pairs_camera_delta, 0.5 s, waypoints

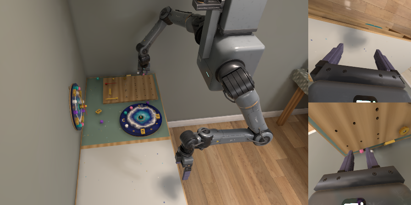R -86 -245 1847, -7 38 92, -100 -5 -5, 37. L 143 344 1159, -9 82 56, 22 56 -80, 94. Base. Camera 1233, 3 -70 -71

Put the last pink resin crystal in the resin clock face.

R: position x=-5 y=-27 z=+72 rotation rx=+2.8 ry=-4.3 rz=-7.7 | L: position x=+0 y=+0 z=+0
